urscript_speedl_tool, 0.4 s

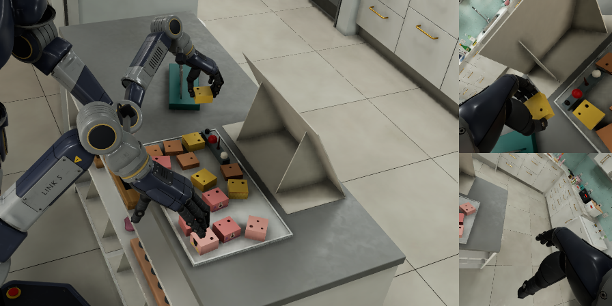R -35 790 778, 0 100 0, 100 0 0, 96, tips 15 -12 123, 21 106 124, 4 106 125, -13 107 122, -28 104 102. L 16 1006 1525, 0 100 0, -98 0 -19, 47, tips 15 -16 125, 21 -78 125, 4 -78 126, -12 -78 122, -28 -75 109. Base. Camera 1151, 6 63 78, 100 -9 0

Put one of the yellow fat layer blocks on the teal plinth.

speedl(in_tool([0.001, 0.000, 0.000, 0.00, 0.00, 0.00]), a=5) # right
rq_move(0) # right
set_thumb([0.000, 0.000, 0.000]) # right
set_index([0.000, 0.000, 0.000]) # right
set_middle([0.000, 0.000, 0.000]) # right
set_ring([0.000, 0.000, 0.000]) # right
set_little([0.000, 0.000, 0.000]) # right
speedl(in_tool([-0.235, 0.044, -0.036, 0.00, 0.00, 0.16]), a=5) # left
rq_move(170) # left
set_thumb([0.000, 0.000, 0.000]) # left
set_index([0.000, 0.000, 0.000]) # left
set_middle([0.000, 0.000, 0.000]) # left
set_ring([0.000, 0.000, 0.000]) # left
set_little([0.000, 0.000, 0.000]) # left
set_base([0.000, 0.000, 0.000])
